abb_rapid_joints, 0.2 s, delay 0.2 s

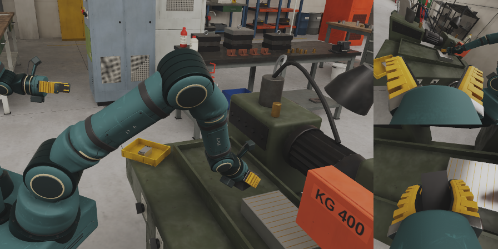R joints 65 27 24 119 -1 -21 146, 490 -538 143, 69 -30 -66, -40 -92 0, 48. L joints -2 6 -18 145 89 67 42, 406 99 356, 43 -90 -7, -85 -43 31, 87. Torso joints 119. Camera -409 -683 732, 84 34 -42, 39 -92 5
T_ROB_R: MoveAbsJ [65.3,27.0,24.4,118.6,-0.7,-21.5,146.2], vmax, fine, tool0;
T_ROB_R: g_MoveTo 48.2;
T_ROB_L: MoveAbsJ [-2.0,5.6,-17.8,144.7,89.5,66.7,41.7], vmax, fine, tool0;
T_ROB_L: g_MoveTo 87.0;
Set_torso [118.8];

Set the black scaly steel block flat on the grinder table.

T_ROB_R: MoveAbsJ [62.2,28.8,14.9,110.4,10.1,-22.0,147.1], vmax, fine, tool0;
T_ROB_R: g_MoveTo 38.4;
T_ROB_L: MoveAbsJ [-1.9,5.6,-17.8,144.8,89.4,66.8,41.6], vmax, fine, tool0;
T_ROB_L: g_MoveTo 87.2;
